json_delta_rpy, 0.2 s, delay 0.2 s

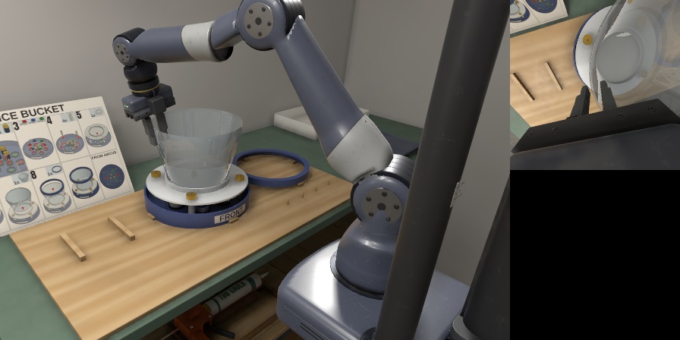R 611 128 231, 0 -21 -98, 1 -98 21, 22. Base. Camera -206 607 583, 64 -64 -42, -69 -72 4

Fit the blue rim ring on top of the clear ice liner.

{"arm": {"position": {"x": -2.0, "y": -2.0, "z": 32.1}, "rotation": {"roll": 0.5, "pitch": -0.1, "yaw": 0.8}}}
